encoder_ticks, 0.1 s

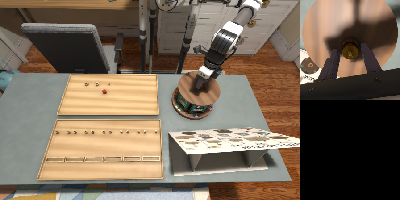R joints -100 95 88 123 84 89 94, 556 248 971, -1 0 -100, -89 45 1, 42. Torso joints 682. Base. Camera 1018 111 1509, -50 -11 -86, -25 97 2
911,3133,3046,3450,3003,3065,3113,42,682,0,0,2048

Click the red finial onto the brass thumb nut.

911,3149,3020,3450,2980,3079,3116,42,682,0,0,2048
